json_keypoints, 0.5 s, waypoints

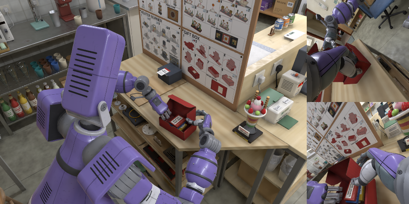R 573 -23 959, 0 95 -31, 100 0 0, 47, tips 15 16 124, 24 77 126, 6 77 125, -10 41 64. L 512 126 892, 35 0 -94, 9 100 3, 0, tips 17 -40 124, 22 -56 125, 5 -54 124, -13 -51 121. Base. Camera -83 -570 1800, 46 60 -66, 76 -65 -6
{"right": {"points": [573.1, -137.1, 996.1, 540.1, -23.1, 958.5, 606.7, -23.2, 958.8], "thumb": [15.0, 15.7, 124.4], "index": [23.9, 77.1, 125.5], "middle": [6.3, 77.4, 125.3], "ring": [-10.3, 40.9, 64.5]}, "left": {"points": [470.2, 126.1, 1004.4, 512.7, 135.5, 892.2, 510.8, 115.6, 891.6], "thumb": [16.8, -40.0, 123.5], "index": [22.3, -56.0, 125.2], "middle": [4.9, -53.5, 123.6], "ring": [-12.5, -50.6, 120.8]}, "base": [0.0, 0.0, 0.000]}

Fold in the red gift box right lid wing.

{"right": {"points": [579.4, -185.3, 995.7, 546.6, -71.3, 958.2, 612.3, -71.3, 958.4], "thumb": [15.2, 16.4, 124.6], "index": [24.0, 77.3, 125.5], "middle": [6.7, 76.8, 124.8], "ring": [-10.3, 40.4, 65.9]}, "left": {"points": [470.4, 125.8, 996.1, 512.1, 135.4, 883.6, 510.1, 115.5, 882.9], "thumb": [20.6, -76.8, 101.9], "index": [19.0, -33.4, 114.1], "middle": [5.0, -44.4, 118.7], "ring": [-11.9, -46.9, 119.1]}, "base": [0.1, 0.1, 0.000]}
